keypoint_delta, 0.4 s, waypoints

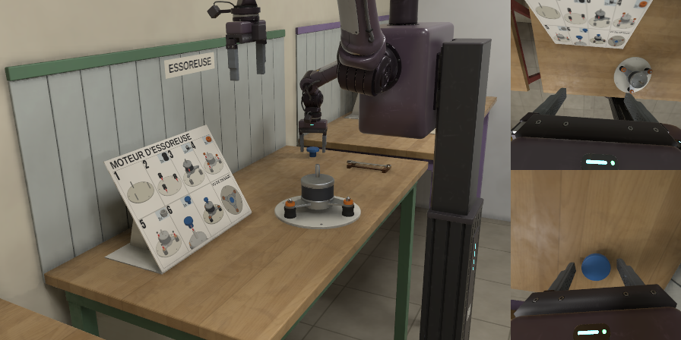R 215 588 2084, 0 100 0, -97 0 25, 78. L -23 167 1299, 0 100 0, 52 0 85, 110. Base. Camera 619, -1 31 95, 100 3 0

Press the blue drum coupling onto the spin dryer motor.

R501501501461500510538500490 L500500500500500499500500499 B500500500
